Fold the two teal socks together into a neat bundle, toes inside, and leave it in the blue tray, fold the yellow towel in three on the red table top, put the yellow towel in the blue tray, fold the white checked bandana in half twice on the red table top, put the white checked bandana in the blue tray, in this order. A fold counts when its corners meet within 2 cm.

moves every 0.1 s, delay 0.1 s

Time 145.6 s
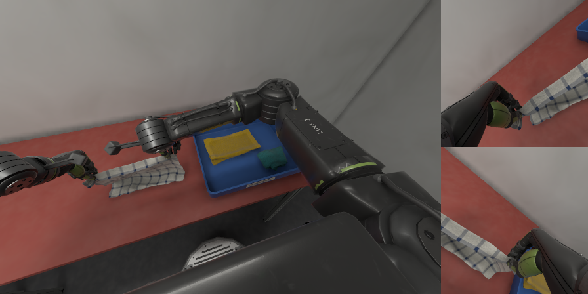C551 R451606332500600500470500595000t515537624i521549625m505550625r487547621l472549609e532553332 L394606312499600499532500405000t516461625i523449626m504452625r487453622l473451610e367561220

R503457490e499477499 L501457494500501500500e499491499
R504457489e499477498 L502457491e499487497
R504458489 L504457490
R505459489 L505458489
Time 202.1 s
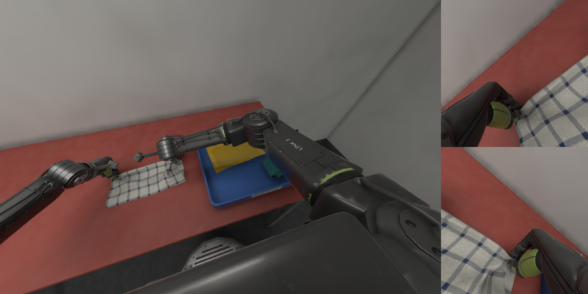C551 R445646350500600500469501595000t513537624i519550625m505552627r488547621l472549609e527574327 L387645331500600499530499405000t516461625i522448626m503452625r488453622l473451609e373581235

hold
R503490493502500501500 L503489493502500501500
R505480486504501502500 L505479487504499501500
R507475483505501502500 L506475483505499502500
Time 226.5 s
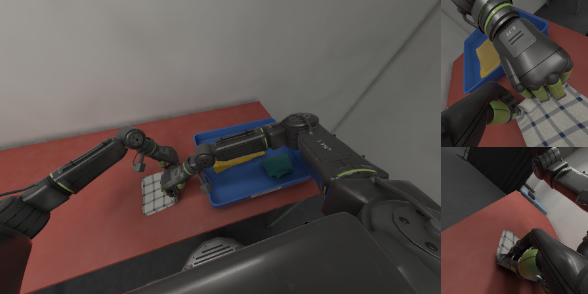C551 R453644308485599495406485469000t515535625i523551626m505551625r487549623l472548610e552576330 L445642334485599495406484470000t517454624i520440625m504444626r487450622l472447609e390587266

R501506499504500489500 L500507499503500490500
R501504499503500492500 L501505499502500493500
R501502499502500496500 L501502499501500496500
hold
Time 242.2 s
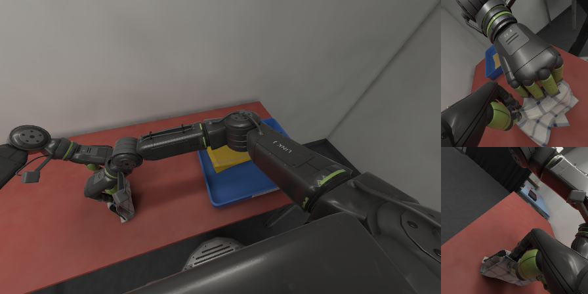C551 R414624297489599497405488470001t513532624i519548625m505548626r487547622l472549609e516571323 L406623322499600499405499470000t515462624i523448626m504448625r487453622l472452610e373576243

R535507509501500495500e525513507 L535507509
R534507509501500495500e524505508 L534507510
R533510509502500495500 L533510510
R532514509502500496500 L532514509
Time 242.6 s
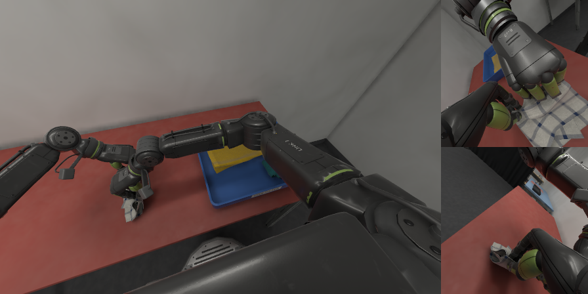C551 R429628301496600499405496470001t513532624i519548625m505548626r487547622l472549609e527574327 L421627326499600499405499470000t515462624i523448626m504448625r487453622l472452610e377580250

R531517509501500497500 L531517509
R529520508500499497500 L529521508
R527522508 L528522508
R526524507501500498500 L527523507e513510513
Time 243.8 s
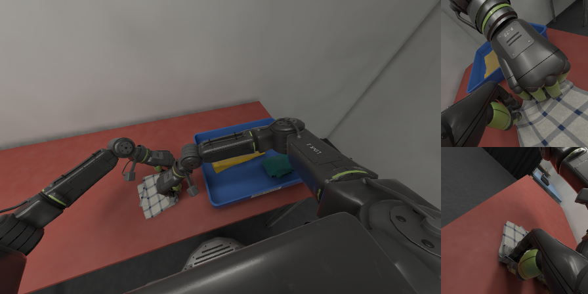C551 R452646309501600500405501469001t513532624i519548625m505548626r487547622l472549609e548581328 L444645334499600499405499469000t515462624i523448626m504448625r487453622l472452610e388590262

hold
L503499500t502483494i497511496m500503498r500497500l499497500
L504499500t501499498i498496500m499491500r499488501l498486502
L505498500t501517500i499480500m500480500r499470502l499474501
L505498501t501523500i499475500m500476500r499472500l501476500
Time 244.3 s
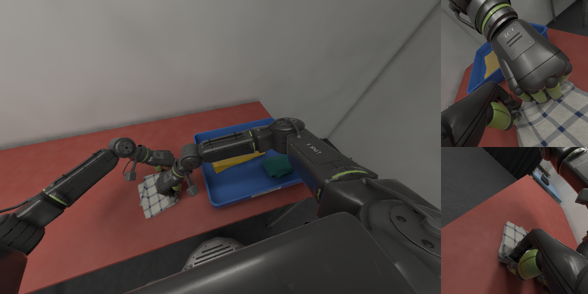C551 R452646309501600500405501469001t513532624i519548625m505548626r487547622l472549609e547581328 L445645334499600499405499469003t514463624i521446627m504444625r487445623l470443611e389590262

L505498501t500524500i499477498m500482500r501482499l502482498
L504498500t500512500i500487498m500490500r501493498l502491499
L505498500t500504500i500496499l501494499
L505499501
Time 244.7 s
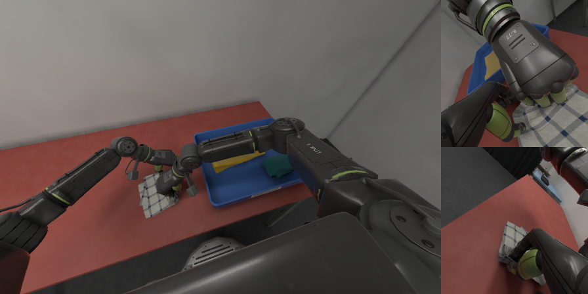C551 R452646309501600500405501469001t513532624i519548625m505548626r487547622l472549609e547581328 L446645334499600499405499469051t515487624i521421625m504422625r487421622l472420610e389590263

L505499501t500499500
L505498500501500500500
L504498500
L503496500
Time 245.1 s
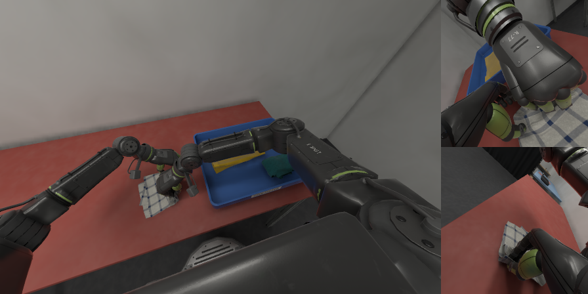C551 R452646308501600500405501469001t513532624i519548625m505548626r487547622l472549609e547581328 L448645335500600500405500470050t515486624i521421625m504421625r487420622l472418609e390591264

L500485499
L493474496
L480475491
L468483486
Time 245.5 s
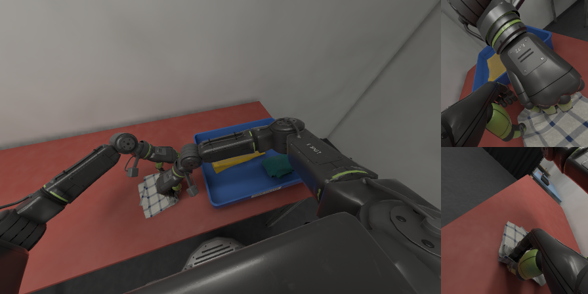C551 R452646308501600500405501469001t513532624i519548625m505548626r487547622l472549609e547581328 L446638334499600500405500470050t515486624i521421625m504421625r487420622l472418609e386587261

L461490483
L460494482
L460496482
L461497481e485489477
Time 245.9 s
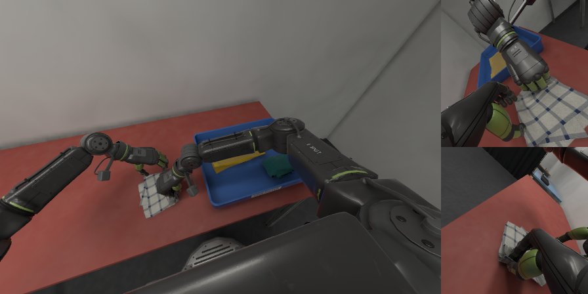C551 R452646309501600500405501469001t513532624i519548625m505548626r487547622l472549609e548581328 L429634327500600501405500469050t515486624i521421625m504421625r487420622l472418609e378584250

L466497477
L473499471
L489503463
L503505459
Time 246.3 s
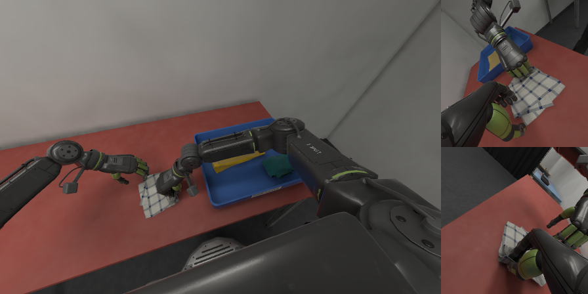C551 R452646309501600500405501469001t513532624i519548625m505548626r487547622l472549609e548581328 L415634316500600501405500469050t515486624i521421625m504421625r487420622l472418609e372579237

L510506459
L511506462
L509505469
L507503477
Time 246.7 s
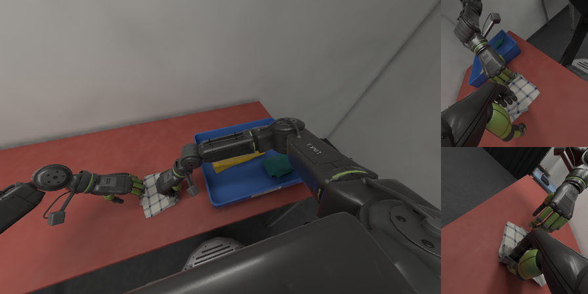C551 R452646309501600500405501469001t513532624i519548625m505548626r487547622l472549609e548582328 L418637299499600501405500469050t515486624i521421625m504421625r487420622l472418609e369575224

L504501488
L502500496
hold
hold
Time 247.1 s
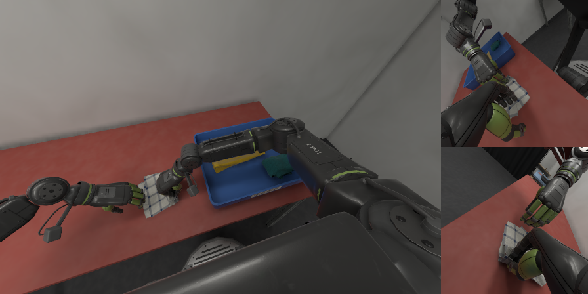C551 R452646309501600500405501469001t513532624i519548625m505548626r487547622l472549609e548582328 L419638295499600501405500469050t515486624i521421625m504421625r487420622l472418609e369574222

Li500499500
Lt516492501i501489500m500495501r500499500
Lt541472494i502471495m500480502r500489501l499497499
Lt552450478i504454485m500457497r498467497l495486496
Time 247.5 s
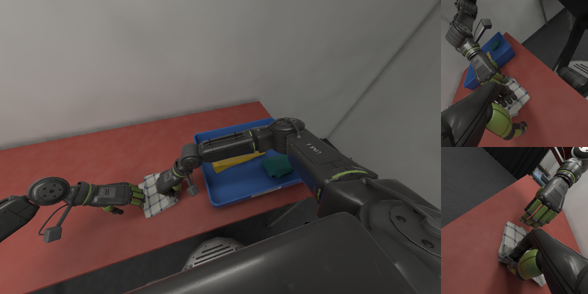C551 R452646309501600500405501469001t513532624i519548625m505548626r487547622l472549609e548582328 L419638295499600500405500469052t533478625i522408625m504414627r487418622l472417609e369574222

Lt537435461i505450474m500440482r496450486l492476490
Lt500434454i504466478m500454481r496456482l490467480
Li502485487m501476485r497468479l493476484
Lt489482487m501490491r499490492l497488491
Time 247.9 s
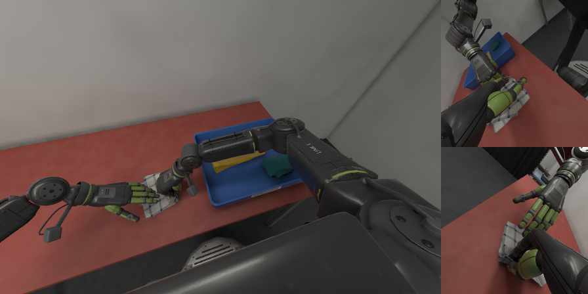C551 R452646309501600500405501469001t513532624i519548625m505548626r487547622l472549609e548582328 L419638295499600500405500469030t563402577i527359600m504354610r483363605l462384592e369574222

Lt496497499i500504504m500503502r500498498l499495495
Lt497509511i501513512m500550519r502528517l500506505
Lt488515516i502520516m500598499r505579511l505544516
Lt479520516i503521515m501595457r507598470l514578495
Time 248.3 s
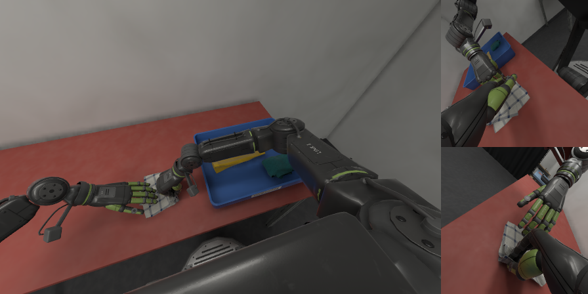C551 R452646309501600500405501469001t513532624i519548625m505548626r487547622l472549609e548582328 L419638295499600500405500469002t554406586i528371611m504406626r485394619l462393598e369574222

Lt479515509i502515509m502555442r506570444l515571462
Lt486509505i500510505m501514462r503524448l517535453
Lt494503499i499507503l506505472
Lt499502500m500500493r500499492l501500492
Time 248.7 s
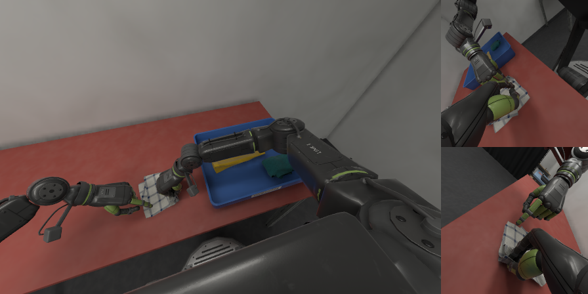C551 R452646309501600500405501469001t513532624i519548625m505548626r487547622l472549609e548582328 L419638295499600500405500469000t533420595i529388620m506461569r491463561l479463559e369574222

L501500500t500502501m500499495l499500496
L502509500t500502501l500499497
L503518499499500500500t500501500
L503519499
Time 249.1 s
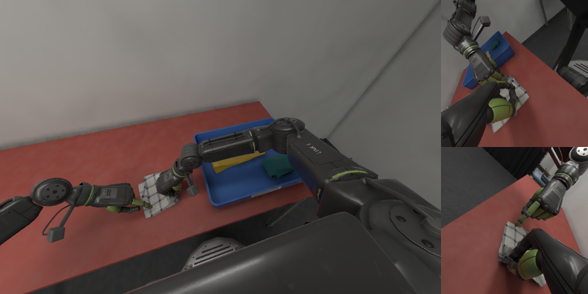C551 R452646309501600500405501469001t513532624i519548625m505548626r487547622l472549609e548582328 L420642295500600500405500469000t533422595i529390621m506460564r490463559l478462555e370576222

L502516500l500500499
L501508500
hold
L502499499
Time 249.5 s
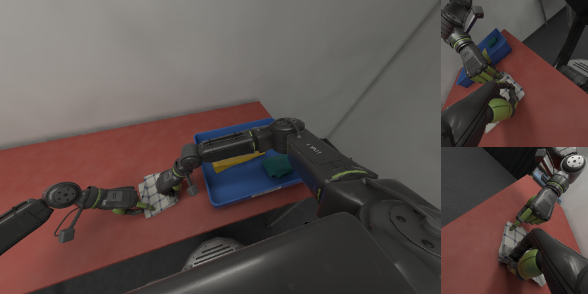C551 R452646309501600500405501469001t513532624i519548625m505548626r487547622l472549609e548581328 L420647295500600499405499469000t533422594i529390621m506460564r490463559l478462554e371578223

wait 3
L501499500
L501500500
hold
L501500499
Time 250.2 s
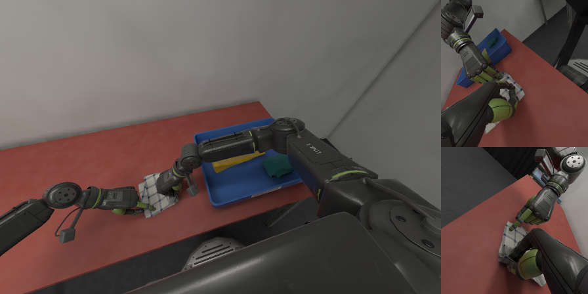C551 R452646309501600500405501469001t513532624i519548625m505548626r487547622l472549609e548582328 L420647295500600500405499469000t533422594i529390621m506460564r490463559l478462554e371579223

L501500499
hold
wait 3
L502500499
hold
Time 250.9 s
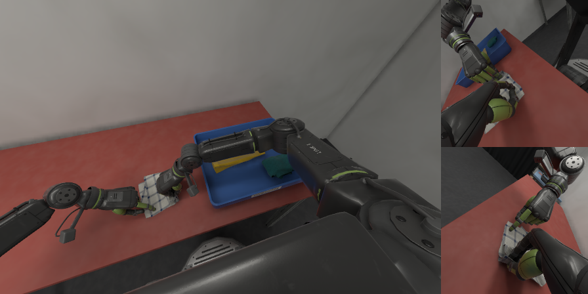C551 R452646309501600500405501469001t513532624i519548625m505548626r487547622l472549609e548582328 L420648295500600500405499469000t533422594i529390621m506460564r490463559l478462554e371579223

L501501500
hold
L501500499
hold
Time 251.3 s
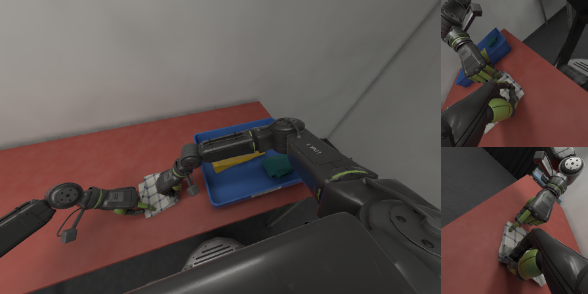C551 R452646309501600500405501469001t513532624i519548625m505548626r487547622l472549609e548582328 L420648295500600500405500469000t533422594i529390621m506460564r490463559l478462554e371579223

L501500499
hold
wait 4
L502500500
hold
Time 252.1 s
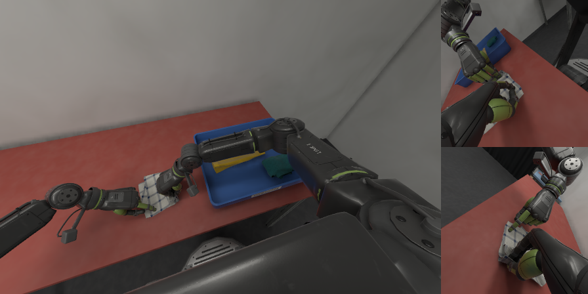C551 R452646309501600500405501469001t513532624i519548625m505548626r487547622l472549609e548582328 L420649295500600500405499469000t533422594i529390621m506460564r490463559l478462554e371579223

L501500499
L501500499
Li500501500
L501500499
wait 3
L498500499i501501501
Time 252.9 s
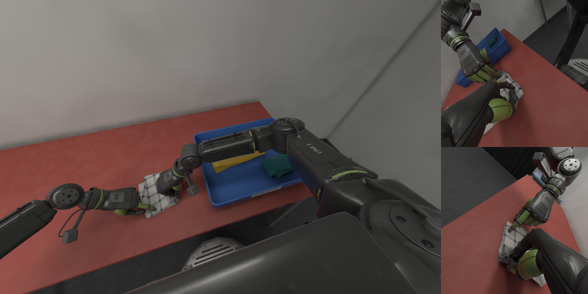C551 R452646309501600500405501469001t513532624i519548625m505548626r487547622l472549609e548582328 L420649295500600500405500469000t533422594i529390621m506460564r490463559l478462554e371580223

L495500500
L494500500
L494500500i500504501
L494500499i499504501
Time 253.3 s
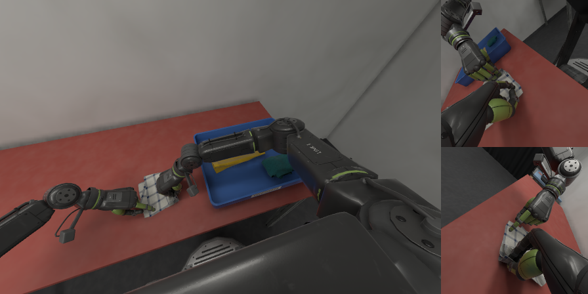C551 R452646309501600500405501469001t513532624i519548625m505548626r487547622l472549609e547582328 L418649295500600500405500469000t533422594i530388621m506460564r490463559l478462554e371579223

L494500499
L494501500i499504502
L495501500
L497500500i499505502
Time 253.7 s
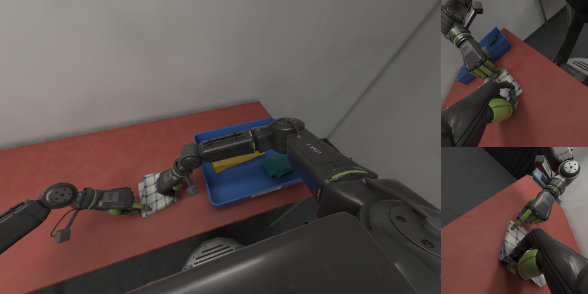C551 R452646309501600500405501469001t513532624i519548625m505548626r487547622l472549609e547582328 L415649295500600500405500469000t533422594i530387620m506460564r490463559l478462554e371579223

Li498507502
hold
Li499507502
hold
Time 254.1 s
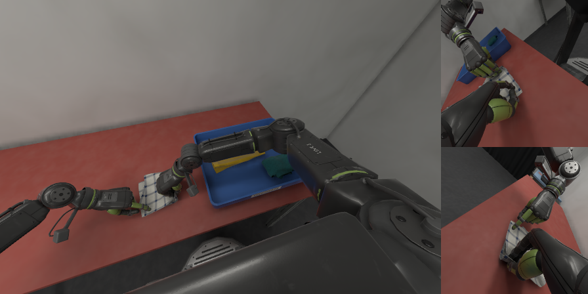C551 R452646309501600500405501469001t513532624i519548625m505548626r487547622l472549609e547582328 L415649296500600500405500469000t533422594i529390621m506460564r490463559l478462554e371579223

Li499506502
L501498499
L501485499500500502500
L502473500500498502500i500504502
L503476503501492501500i501498500
L503486505501486501500i501496499
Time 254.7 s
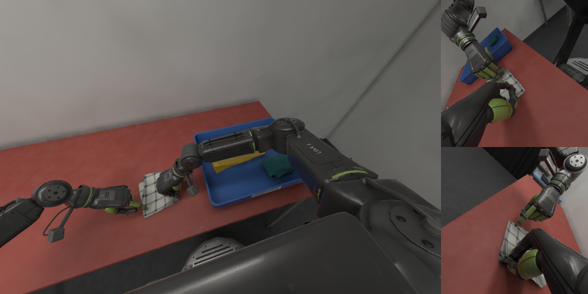C551 R452646309501600500405501469001t513532624i519548625m505548626r487547622l472549609e548582328 L415642296499600500406499467000t533422594i528395623m506460564r490463559l478462554e369575221

L502494504500484500500i501496499
L502497505500484500500
L503498505501484500500i500499499
L503498505501484500500
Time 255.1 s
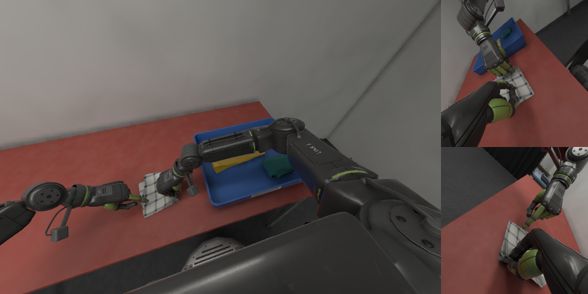C551 R452646309501600500405501469001t513532624i519548625m505548626r487547622l472549609e548582328 L415640298499600500416499445000t533422594i529390622m506460564r490463559l478462554e369573218

L503498504500484500500
L503498504500484501500
L502498505501483501500
L502498505501483500500
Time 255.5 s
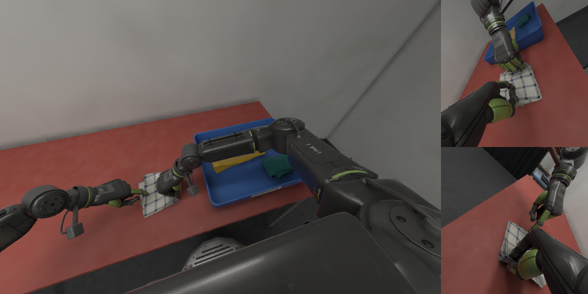C551 R452646309501600500405501469001t513532624i519548625m505548626r487547622l472549609e548581328 L416640300498600500432499426000t533422594i529390621m506460564r490463559l478462554e369573217

L502498505500483500500
L503498504500484500500
L503498505500484500500
L503498505500484500500
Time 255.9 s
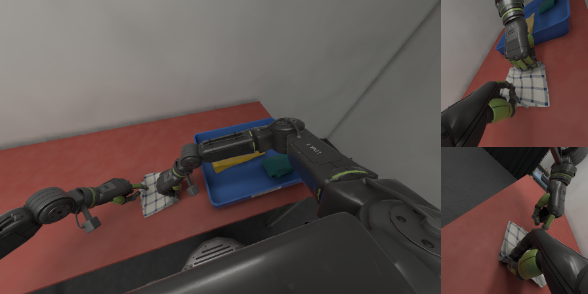C551 R452646309501600500405501469001t513532624i519548625m505548626r487547622l472549609e548582328 L416639303499600500453499412000t533422594i529390621m506460564r490463559l478462554e369574217

L503498505501484501500
L502498504501483501500
L502498504500483500500
L503498505500484500500
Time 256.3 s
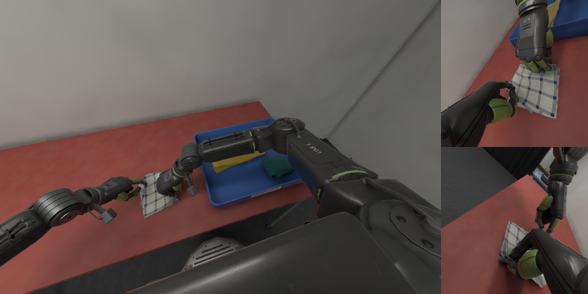C551 R452646309501600500405501469001t513532624i519548625m505548626r487547622l472549609e548582328 L417639305499600500476499403000t533422594i529390621m506460564r490463559l478462554e371578218

L502498505501484500500
L502498505501483500500
L502498505501483501500e505512510
L503498505500484501500
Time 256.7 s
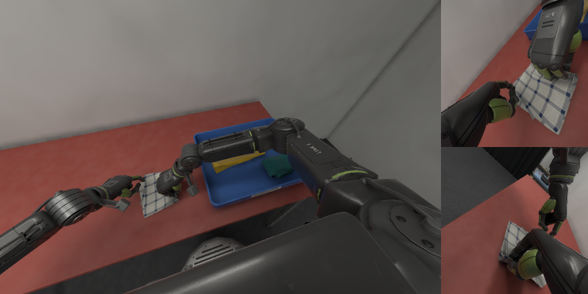C551 R452646309501600500405501469001t513532624i519548625m505548626r487547622l472549609e548581328 L417639307499600500501500400000t533422594i529390621m506460564r490463559l478462554e373584221

L503497505500485500500
L503498504500485500500
L502498503500487501500
L502498502500491501500
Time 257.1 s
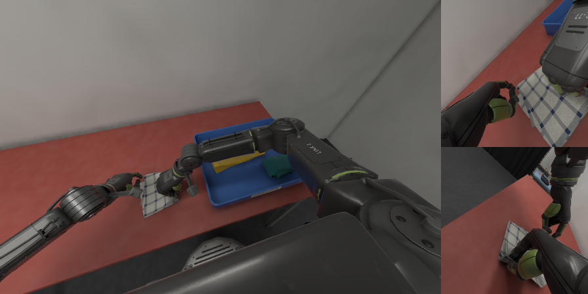C551 R452646309501600500405501469001t513532624i519548625m505548626r487547622l472549609e547582328 L418638309499600500524500403000t533422594i529390621m506460564r490463559l478462554e376590226

L501498501501495500500
hold
hold
hold
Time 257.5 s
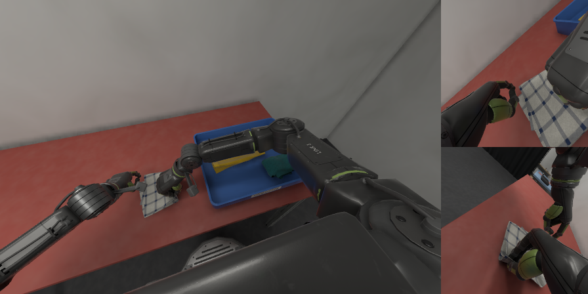C551 R452646309501600500405501469001t513532624i519548625m505548626r487547622l472549609e547582328 L418638310499600501531501405000t533422594i529390621m506460564r490463559l478462554e376591226

Lt499502502i499500500
Lt499516516i496501501m500500502
Lt494543530i491502502m500499505r500499501l500500501
Lt489569528i489503502m501498507r500499503l501500502
Lt486572513i492503502m501499506r500498506l501499504
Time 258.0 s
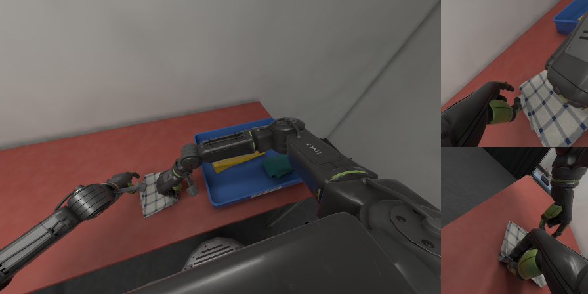C551 R452646309501600500405501469001t513532624i519548625m505548626r487547622l472549609e547582328 L418638310499600501531501405020t528461623i520392623m506459569r491462560l478462555e376591226

Lt487551500i495503501m500498505
Lm500498504l500499503
Lt496509497
Lt499503499r500499501
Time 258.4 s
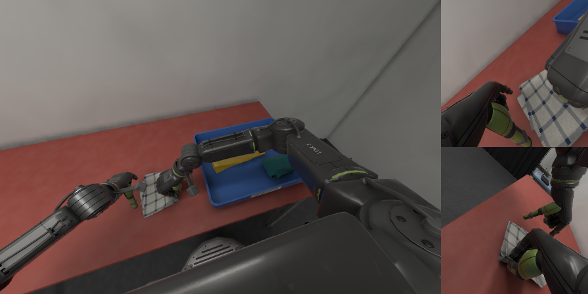C551 R452646309501600500405501469001t513532624i519548625m505548626r487547622l472549609e547582328 L418638310499600501531501405070t515511623i515394624m506457574r490461565l479461559e376591226

hold
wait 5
L502500500t500494502i500512502
L502502500t500489502i500518502
L502503499499500500500t500489501
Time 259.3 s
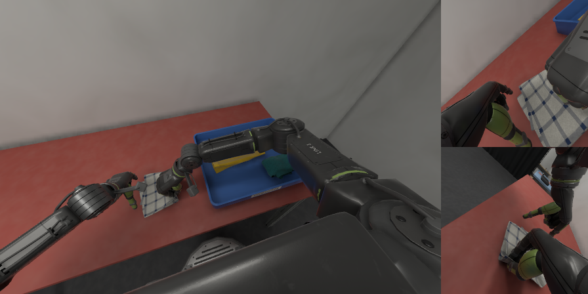C551 R452646309501600500405501469001t513532624i519548625m505548626r487547622l472549609e547582328 L418638310499600501531501405065t515509624i515402625m506456575r491460566l479461559e377591226

L501502499t500489500i500511500
L501501500t500491499i500504499
L502502500t500490500i500504500
L502502500t500499500i500502500
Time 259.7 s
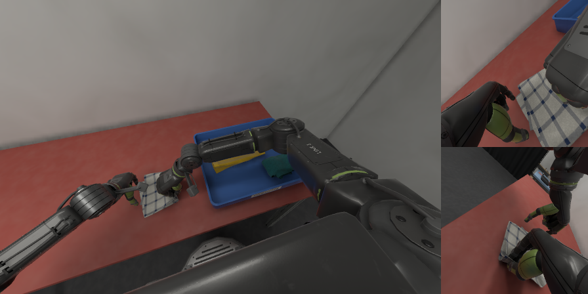C551 R452646309501600500405501469001t513532624i519548625m505548626r487547622l472549609e547582328 L418640310499600500531500405044t515495624i515415625m506456575r491460566l479461559e377592227

L501502499t500493500i500511500m500500498r499500499l500500499
L501502499t500497500i500502500m500500499r499500500l501500500
hold
L502501500t500499500m500500501r500500501l500500501
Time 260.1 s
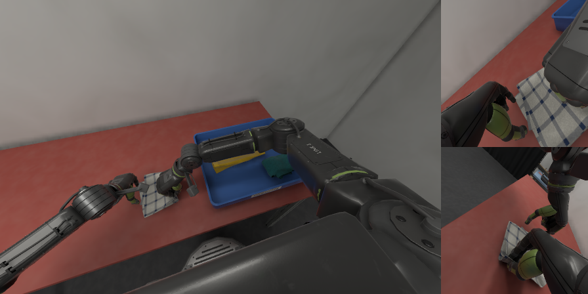C551 R452646309501600500405501469001t513532624i519548625m505548626r487547622l472549609e547582328 L418641310499600500531500405035t515489625i515421625m506456573r490460565l479461559e377592226

L502501500
L502501499
L501501499
L501501500
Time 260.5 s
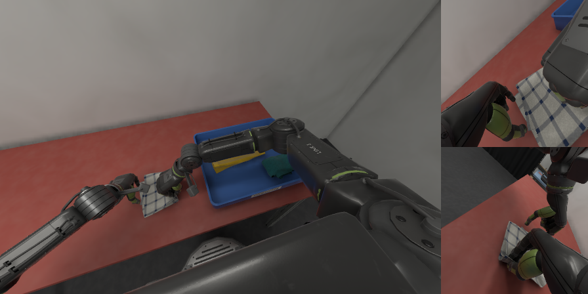C551 R452646309501600500405501469001t513532624i519548625m505548626r487547622l472549609e547582328 L418642310499600500531500405036t515488625i515419625m506456574r490460566l478461560e377593226

hold
L502500499
hold
hold
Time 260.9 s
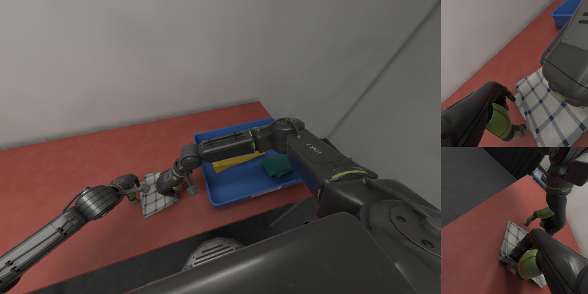C551 R452646309501600500405501469001t513532624i519548625m505548626r487547622l472549609e547582328 L419643310499600500531500405036t515488625i515419625m506456574r490460566l478461560e378593226

hold
L501504502500500499500
L501509504501500499500
L502511503
